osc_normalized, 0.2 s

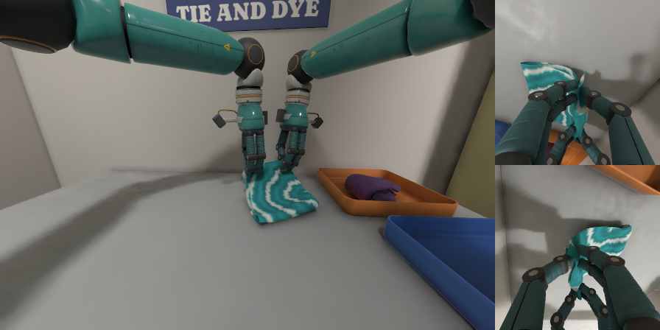R 623 -48 83, -12 12 -98, -92 -40 7, 0, tips 0 -12 146, 12 5 148, -12 6 147. L 585 39 82, 2 -4 -100, 92 40 0, 0, tips 0 11 146, 12 -7 148, -12 -6 148. Base. Head 6 17. Camera 195 9 208, 95 10 -29, 10 -99 0

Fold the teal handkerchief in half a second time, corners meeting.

[0.031, 0.011, -0.048, 0.000, 0.000, 0.000, 1.00, 0.000, 0.000, 0.000, 0.000, 0.000, 0.000, 0.000, 0.000, 0.000, 0.031, 0.012, -0.048, -0.001, 0.014, 0.000, 1.00, 0.000, 0.000, 0.000, 0.000, 0.000, 0.000, 0.000, 0.000, 0.000, 0.000, 0.000, 0.000, 0.000, 0.000]
